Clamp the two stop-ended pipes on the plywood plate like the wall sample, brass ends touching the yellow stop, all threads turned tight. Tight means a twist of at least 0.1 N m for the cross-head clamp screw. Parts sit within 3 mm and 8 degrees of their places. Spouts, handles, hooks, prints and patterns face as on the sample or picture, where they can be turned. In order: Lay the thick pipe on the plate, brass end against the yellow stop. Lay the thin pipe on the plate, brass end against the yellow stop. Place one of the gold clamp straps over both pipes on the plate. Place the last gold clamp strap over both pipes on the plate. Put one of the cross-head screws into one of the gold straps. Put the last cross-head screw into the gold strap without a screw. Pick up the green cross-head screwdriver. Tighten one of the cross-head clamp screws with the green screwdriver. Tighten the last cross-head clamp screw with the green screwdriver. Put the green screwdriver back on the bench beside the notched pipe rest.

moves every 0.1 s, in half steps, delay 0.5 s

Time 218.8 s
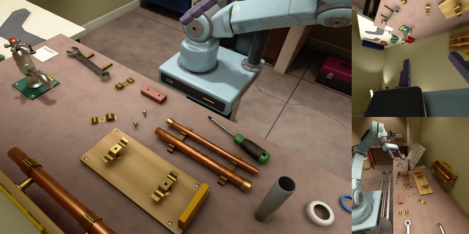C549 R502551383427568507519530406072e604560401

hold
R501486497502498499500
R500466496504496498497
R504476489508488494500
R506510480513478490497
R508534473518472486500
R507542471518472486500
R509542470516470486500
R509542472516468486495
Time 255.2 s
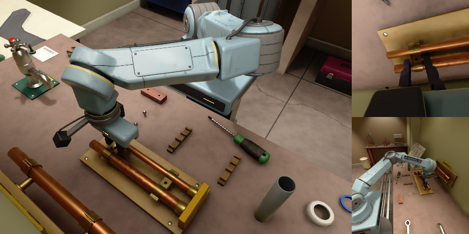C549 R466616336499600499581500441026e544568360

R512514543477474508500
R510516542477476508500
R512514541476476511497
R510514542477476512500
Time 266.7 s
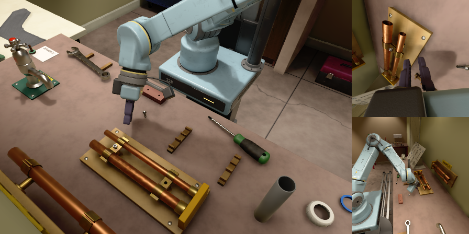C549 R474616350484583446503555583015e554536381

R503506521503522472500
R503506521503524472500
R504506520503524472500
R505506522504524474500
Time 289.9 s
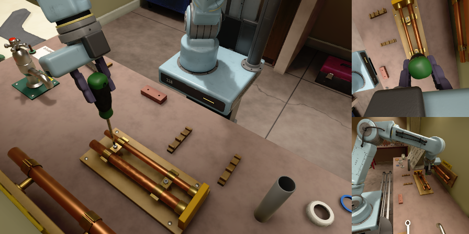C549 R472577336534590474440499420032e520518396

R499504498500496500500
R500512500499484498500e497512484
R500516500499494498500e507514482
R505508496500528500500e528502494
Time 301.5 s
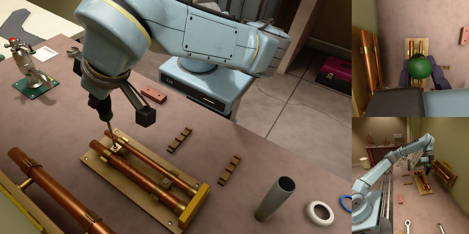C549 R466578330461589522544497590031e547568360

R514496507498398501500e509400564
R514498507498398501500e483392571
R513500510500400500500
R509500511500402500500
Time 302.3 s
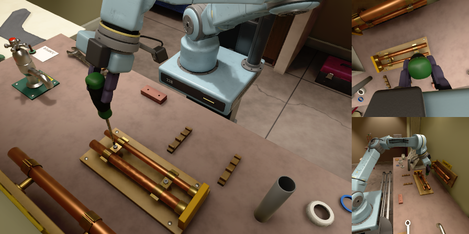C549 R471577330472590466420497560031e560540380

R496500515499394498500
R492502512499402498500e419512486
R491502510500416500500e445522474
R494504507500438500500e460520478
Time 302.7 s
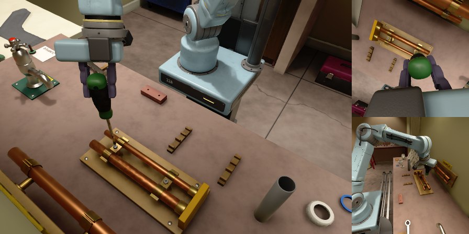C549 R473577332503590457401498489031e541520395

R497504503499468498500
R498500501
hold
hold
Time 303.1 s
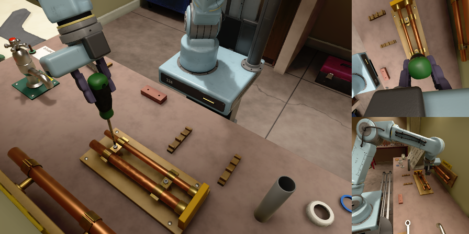C549 R472577336534590472438499422031e520518397

R500510500498490501500e500508489
R500516500497484499500e501514482
R503514497499512498500
R506506493500550500500
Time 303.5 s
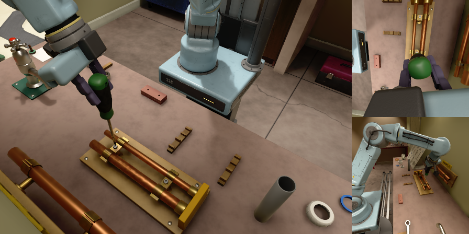C549 R471578336541590483463499407031e515521394

R509508490501580502500e567488507
R510508487501598502500
R505508487501604502500
R503508483503606501500
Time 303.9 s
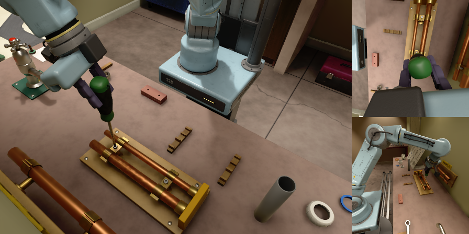C549 R471579336542589484468499405031e515522392

R499506483502604499500e610558453
R498506486502604499500e607582439
R495506485503600501500e592598435
R492506488502598499500e574610434
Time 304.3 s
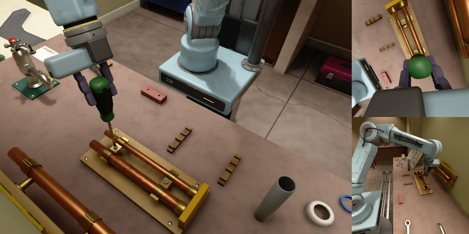C549 R473579335524589462418497442031e528520393

R491506489502598499500
R489506490503598501500
R488506492501596502500
R483506497501598502500e483596446
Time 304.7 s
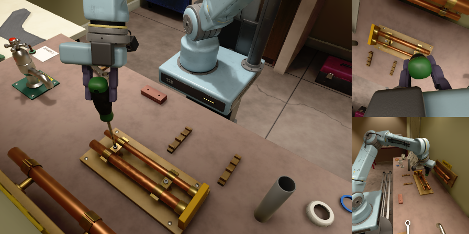C549 R473579332490589456401497516031e551531385

R481506497501602502500e463586451
R481506502501606502500e444568457
R483506505501604502500e436540469
R484506507501590502500e443502484
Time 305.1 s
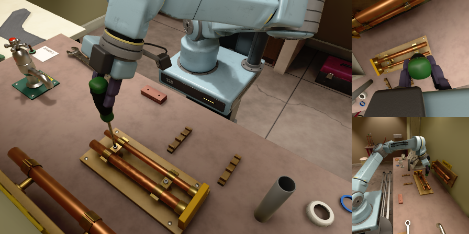C549 R471579329463589475437496578031e563554372

R488504508501564502500e458484495
R495494502501522502500e486484502
R500486500501478502500
R506486499500436500500
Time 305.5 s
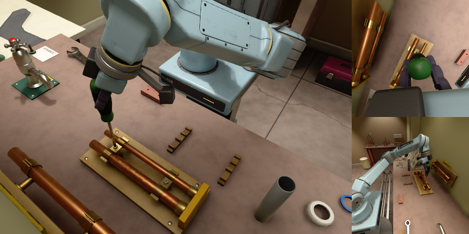C549 R468579329455589507510497599031e555570362

R514492496500406500500
R515496495498392501500
R517496499498392501500e550428552
R515498504500394500500e526414558
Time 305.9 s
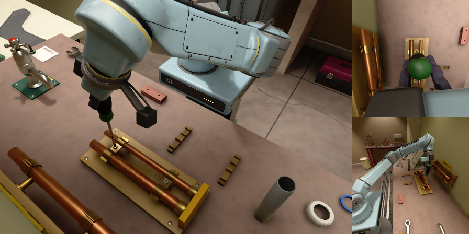C549 R466578330459589522541496591031e547569360

R515498504500398500500
R512498508500402500500
R509498511500404500500
R509500511500402500500e430402568
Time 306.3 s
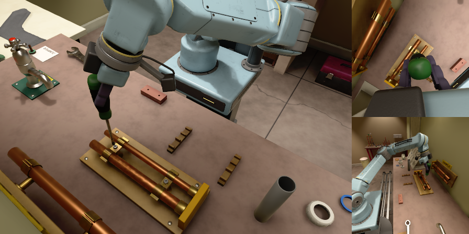C549 R469577329456589490471497596031e559560367

R506500513500402500500e412416563
R504500514500402500500e399434554
R500498515497398499500e393454539
R498500514497396499500
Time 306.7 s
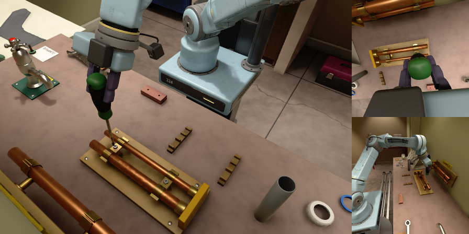C549 R472577330476590463413496549031e560539381

R495502513500398500500
R495502513500406500500
R491502510499418498500e440520478
R492502506499440498500e462522478
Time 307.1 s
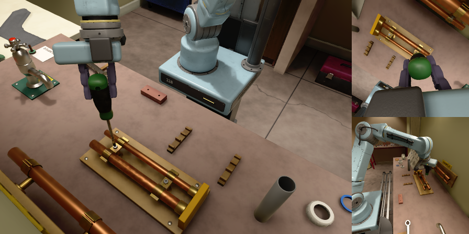C549 R473577333508590457403497476031e541520395

R496502502500470500500
hold
hold
hold
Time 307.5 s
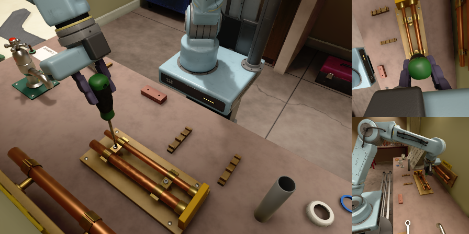C549 R472578336536590474445498416031e520518397

hold
R500510500501488502500e498508490
R498518501501482502500e500516480
R501512497501512502500e520508487
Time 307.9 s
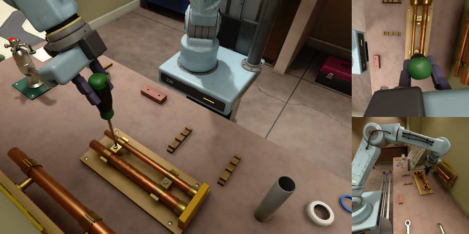C549 R471578336541589482463498407031e515521394

R504512494501550502500e542494501
R509512490503580501500e566490506
R508514488503598501500
R506514484504604500500
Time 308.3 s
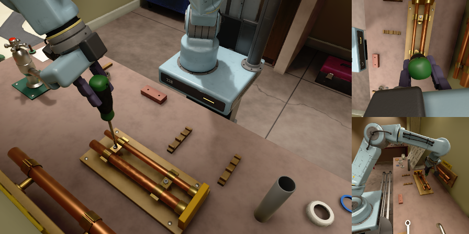C549 R471579336541590484468498405031e515521393

R503514483504604500500
R501512482504606500500e614560451
R499512483504606500500e609586436
R495512485504602498500e593602433
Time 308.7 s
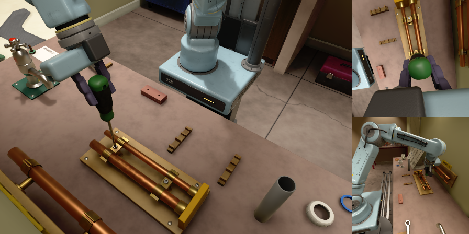C549 R472579335531589468431498427031e523520393

R494512487502596499500e569608434
R491512489502598499500e548612435
R488512488502596499500e525612438
R485508491500596500500e503606442
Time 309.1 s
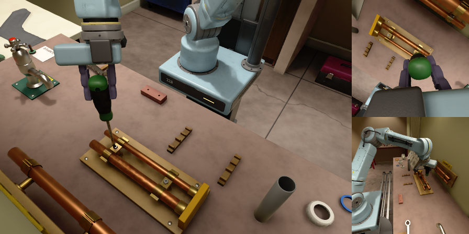C549 R473578332498590455400497498031e545526388

R484506494501600502500e484594448
R483506497501606502500e464582453
R481506502501608502500e447566460
R483506505501604502500e439538470
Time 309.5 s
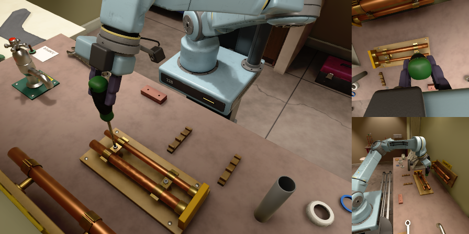C549 R471579330469590469425497566031e561548374

R485506507502590504500e448502486
R490506507502566504500e461488496
R494506505501534502500
R495506502501510502500
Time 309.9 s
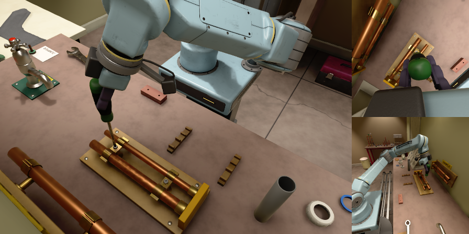C549 R469579329456590499491497600031e558567363

hold
hold
R498496501501488502500
R501486497501468502500
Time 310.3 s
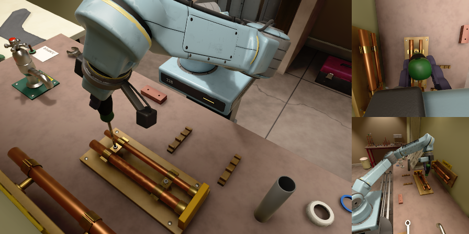C549 R466579330462589523547497588031e547569360

R507484497501434502500
R514492496500406500500
R516496497500394500500e564448540
R515496500500392500500e551430550
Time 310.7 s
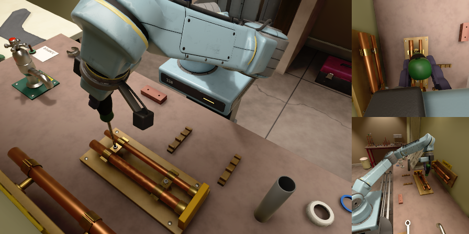C549 R466579330462589523547497588031e546569360

R514498502500396500500e528412558
R515498504498398501500e504400564
R512498508498400501500
R511500510500402500500
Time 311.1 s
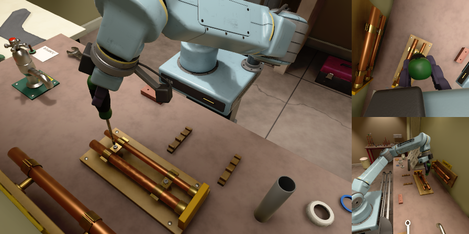C549 R468577329456590500493497600031e555564364

R509500511500402500500
R506500513500402500500e412416563
R504500514500400500500e400436551
R502500514500396500500e394454538
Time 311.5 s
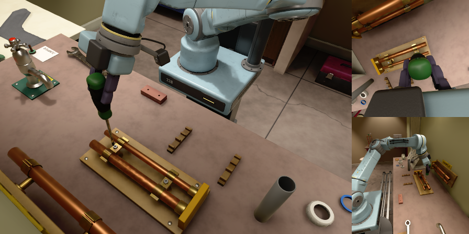C549 R471577330469590469424497565031e561546376

R500498515500396500500
R495500513500398500500
R492502512499406498500
R491502510499420498500e440520478
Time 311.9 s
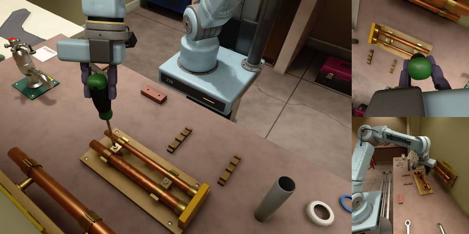C549 R473578332500590457400497495031e547524391

R494502507500442500500e462520480
R498502501500470500500e481512491
R498500501
hold
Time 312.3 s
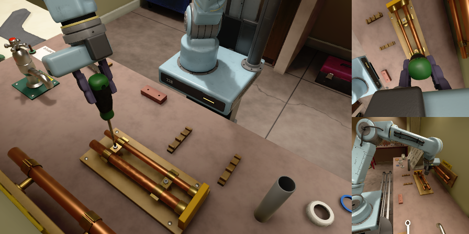C549 R472578335531590470433498426031e525517397

hold
R498510501500490500500
R497516503501484502500e496510486
R502512499501512502500
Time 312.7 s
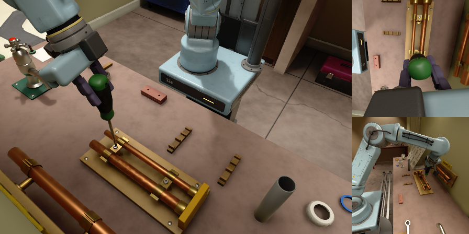C549 R471578336540590483463499407031e515521394

R506512493501548502500
R509514490503580501500
R509514485503600501500
R508514483503606501500
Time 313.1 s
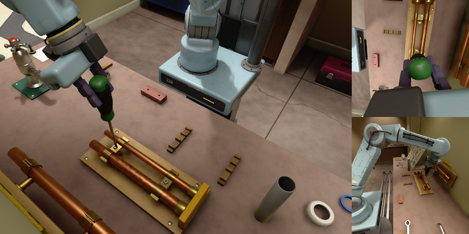C549 R471579336541590485468499405031e515521394

R503514481504606500500
R501512482504606500500e611562449
R497512484504604500500e607586435
R495512485504602500500e590602432
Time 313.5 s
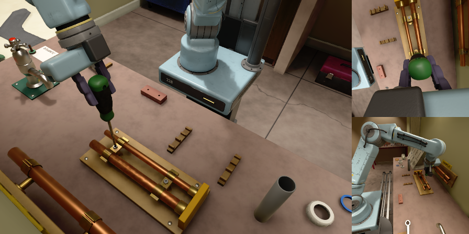C549 R472579336531590468432498427031e523520393

R492512486502598499500e567608433
R490512487502596499500e548614435
R488512488503598501500e527614438
R485506491501602502500e505608443
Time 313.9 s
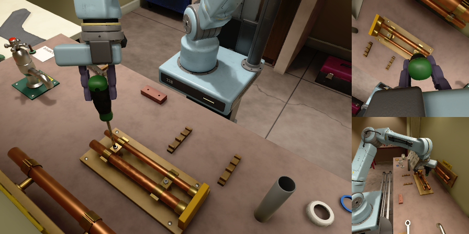C549 R473579332498590456400497498031e545526388

R483506497499602503500e484596448
R482506499499604503500e464582455
R483506501502608504500e445564459
R484506503502604504500e439536470
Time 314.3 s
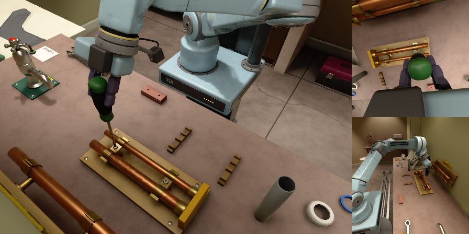C549 R471579330470591470425497566031e560548374

R485506507501586502500e449498488
R490502507501556502500e466484498
R496492502501512502500
R502486499501468502500
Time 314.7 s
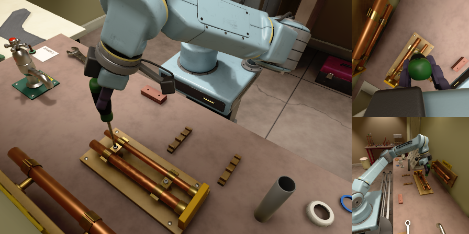C549 R468579329457590500493497600031e557567363

R509486496501428502500
R515494495500402500500
R516496497498392501500e563444544
R515496500498392501500e545428552
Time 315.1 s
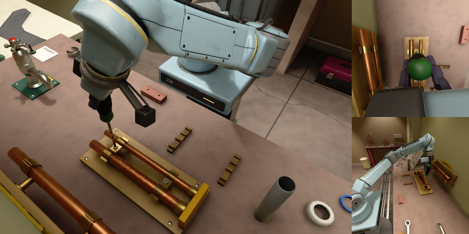C549 R466579330462590522544497589031e546569360

R514498502500396500500e522410560
R514498507500400500500e499398566
R512498508498400501500e473392571
R513498510498400501500e449394573
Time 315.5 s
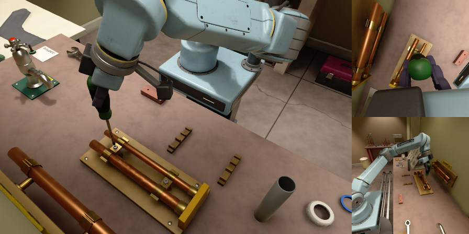C549 R468577329457590498488496599031e556563365

R509498511500400500500
R506500513500402500500
R502500514500400500500
R501500517500396500500
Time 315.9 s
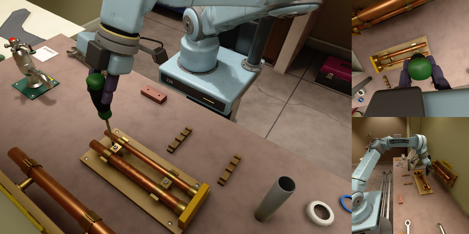C549 R471577330471590468421497561031e560544377

R498500514500396500500
R495500513500398500500
R494502511497408499500e428514486
R491502510497422499500e448520477
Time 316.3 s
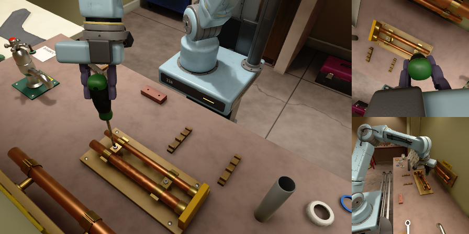C549 R473578332502590457401498490031e545523392

R495502504500450500500e468516482
R498502501500478500500
hold
hold
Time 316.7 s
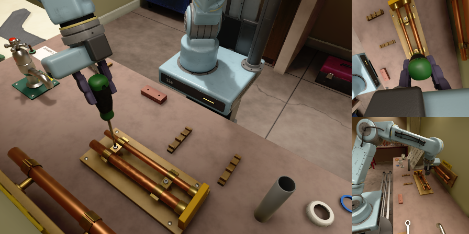C549 R472578335532591472436498423031e523518397

R498502501500500500500
R498508501500490500500
R496514502501484502500
R499512498501512502500
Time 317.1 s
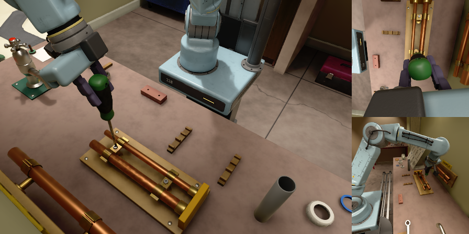C549 R471578336539590483463498407031e516521394

R504512494503550501500
R509512490503580503500
R510512487503598503500
R506512484503606501500
R503512483504608500500
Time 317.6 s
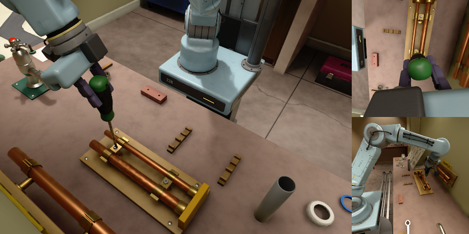C549 R471579337541590485469498405031e514521394

R501512482504606500500
R497512484504604500500e605578440
R493512485504602498500e592598431
R492510486502602499500e575608427
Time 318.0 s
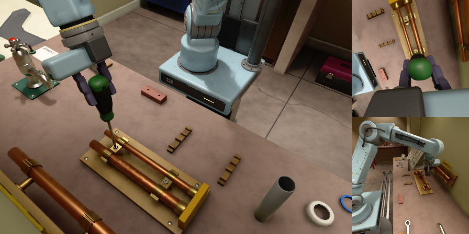C549 R472579335526590466425497434031e527519394

R490510487502602499500e553614428
R488510488503600501500e530614434
R485510491501600502500e506608440
R483506497499602503500e486598445
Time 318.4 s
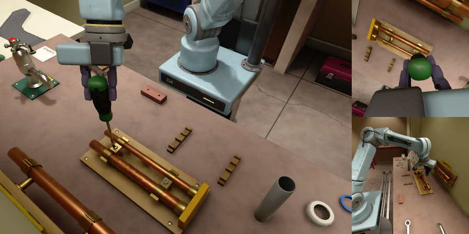C549 R472579332494590457400497508031e550529387

R484506498501606502500e465584450
R483506501503608501500e444566457
R485508505503602501500e439534472
R485506507501586502500e448504486
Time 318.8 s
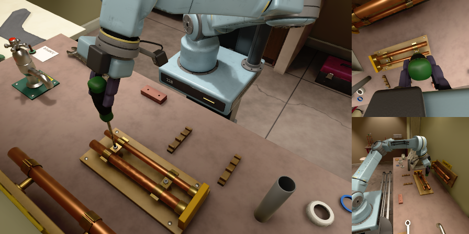C549 R470579330467591474433497574031e561551372

R492502506501554502500e467496495
R496492502501508502500
R504486498501464502500
R511488495501424502500
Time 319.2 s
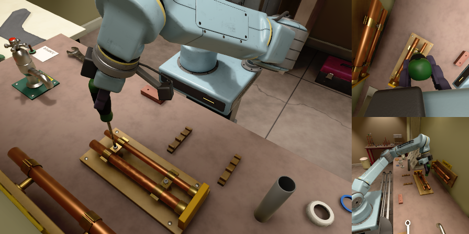C549 R468579329458590505505497600031e554568362

R515494495500400500500
R516496497498392501500e560442546
R515496500498394501500e541426552
R514498502500396500500e518410560
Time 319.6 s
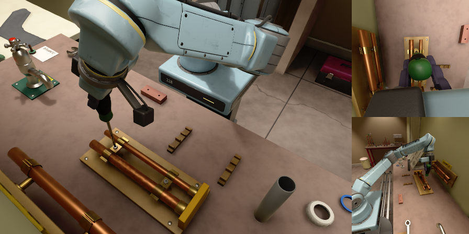C549 R466578330462590521542497591031e546567361

R514498507500400500500
R512498508500402500500
R511498510500404500500
R508498512498410501500e439422555
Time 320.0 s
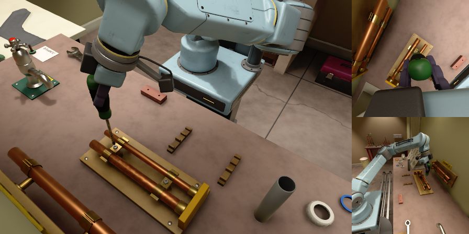C549 R468577329458590492476497597031e558558368

R507500510498418501500e437444541
R505500511500418500500e424448540
R500500515500408500500e407456537
R498500514500400500500
